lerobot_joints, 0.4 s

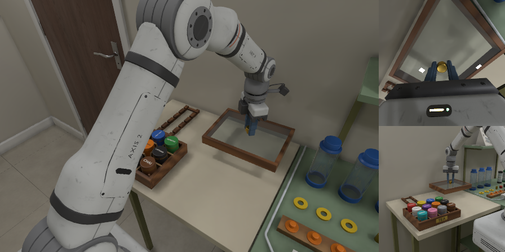R joints 3 39 89 0 53 39, 655 -34 104, 0 1 -100, -67 -74 0, 25. Torso joints 524. Base. Camera 53 -271 627, 60 50 -63, 61 -79 -5
{"j1.pos": 3.4, "j2.pos": 38.6, "j3.pos": 88.9, "j4.pos": 0.4, "j5.pos": 52.6, "j6.pos": 38.5, "grip.pos": 23, "t1.pos": 524.3, "forward.pos": 0.0, "left.pos": 0.0, "turn_left.pos": 0.0}

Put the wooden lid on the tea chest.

{"j1.pos": -2.5, "j2.pos": 29.8, "j3.pos": 97.8, "j4.pos": 0.4, "j5.pos": 52.5, "j6.pos": 44.4, "grip.pos": 0, "t1.pos": 524.3, "forward.pos": -0.1, "left.pos": 0.1, "turn_left.pos": 0.0}
